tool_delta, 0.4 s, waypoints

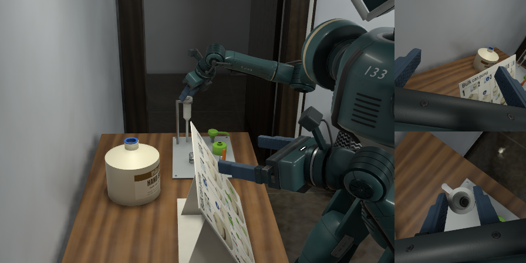R -32 627 1566, -45 82 35, 61 0 79, 38. L 86 385 698, -77 19 61, 63 2 78, 110. Base. Camera 821, 0 44 90, 100 -1 0

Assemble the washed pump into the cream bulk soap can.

R505500493500500500489 B500500500
